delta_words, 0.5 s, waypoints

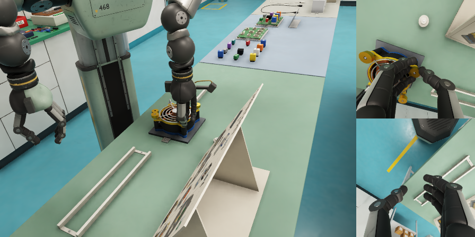R -369 411 592, 0 100 1, 93 0 37, 35, tips 0 -27 145, 23 25 147, 0 25 147, -23 24 147. L -15 495 755, -1 100 4, -21 3 -98, 14, tips 0 15 145, 23 -7 145, 0 -17 148, -23 -5 145. Base. Camera 573, -4 54 84, 100 8 0

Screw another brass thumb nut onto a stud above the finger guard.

R right 0 close 1t500500500i500500500m500500499r500500500 L left 6 up 1 near 3 tipnear 1 cw 63 close 11t500490497i500501500m500517494r500497501 B500500500
